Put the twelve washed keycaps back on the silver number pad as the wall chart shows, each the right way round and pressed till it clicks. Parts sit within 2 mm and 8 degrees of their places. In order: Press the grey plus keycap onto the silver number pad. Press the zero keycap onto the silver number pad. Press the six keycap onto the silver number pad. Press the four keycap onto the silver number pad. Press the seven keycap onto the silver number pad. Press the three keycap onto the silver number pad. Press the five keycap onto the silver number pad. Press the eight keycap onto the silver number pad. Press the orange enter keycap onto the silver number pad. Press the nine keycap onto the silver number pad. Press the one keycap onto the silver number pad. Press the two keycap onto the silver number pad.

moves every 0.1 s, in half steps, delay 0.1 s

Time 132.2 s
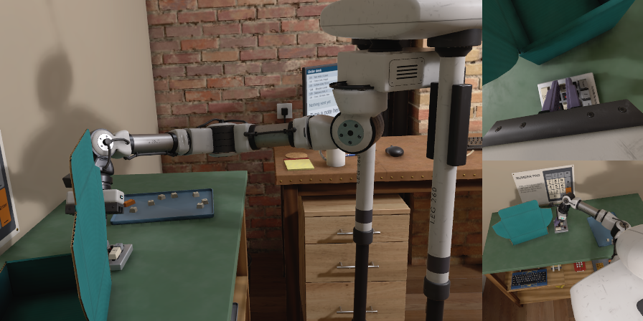C517 R418612473497588452400500505018e486575560

hold
R500498500
R500488500
R500474504
R500452524504508498500
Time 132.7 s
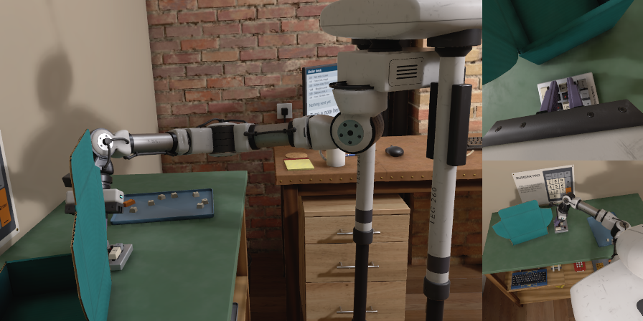C517 R418612473497588452400500505019e486575560

R501438548507520497500
R500442580513544498500
R501458604515564499500
R499474618516576501500e549464579
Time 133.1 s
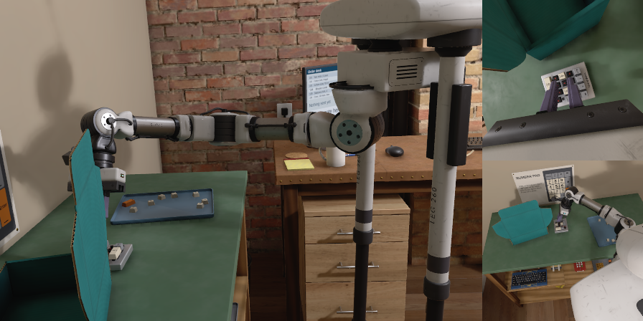C517 R419601482492590457402500519019e488568566

R499486623512578503503e550472572
R499496623510578506500e556478571
R501498623504578509500e563484572
R503498623500578513500
